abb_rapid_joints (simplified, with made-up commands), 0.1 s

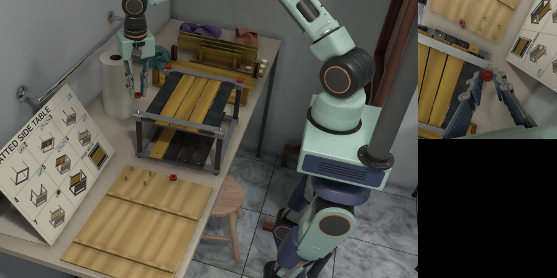R joints 27 49 44 81 -35 64 -107, 609 -2 267, 0 0 -100, 78 63 0, 23. Torso joints 443. Camera 135 1094 1049, 17 -76 -63, -96 -27 7
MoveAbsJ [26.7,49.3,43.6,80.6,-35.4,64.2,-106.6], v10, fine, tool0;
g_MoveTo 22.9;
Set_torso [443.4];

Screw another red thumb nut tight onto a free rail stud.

MoveAbsJ [26.6,49.3,43.5,80.7,-35.5,63.9,-106.5], v20, fine, tool0;
g_MoveTo 17.8;
